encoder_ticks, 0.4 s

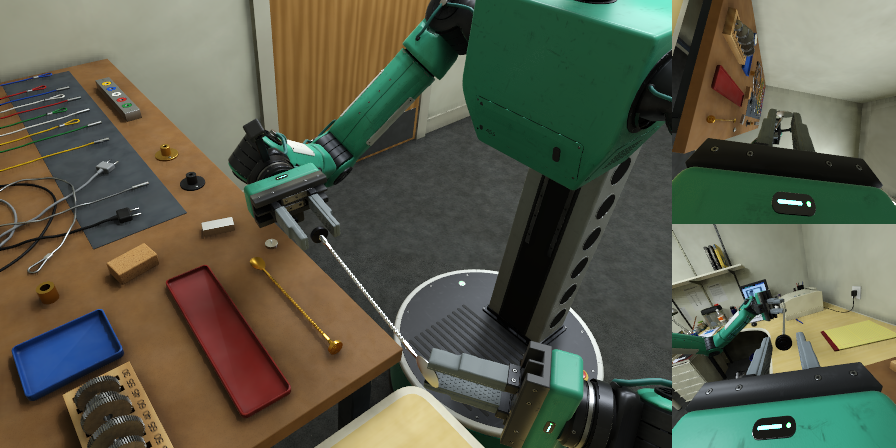R joints 40 15 -28 97 -83 56 -43, 627 34 210, 13 99 -1, 99 -13 -7, 36. L joints 24 43 -6 102 -69 49 -141, 651 282 210, 55 -84 0, 1 1 100, 23. Torso joints 546. Camera 917 463 651, -46 -62 -64, -80 60 1
2501,2222,1732,3155,1107,2683,1559,36,2323,2540,1982,3211,1268,2610,446,23,546

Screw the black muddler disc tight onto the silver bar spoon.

2491,2204,1754,3156,1089,2704,973,36,2323,2539,1982,3211,1269,2610,447,0,546
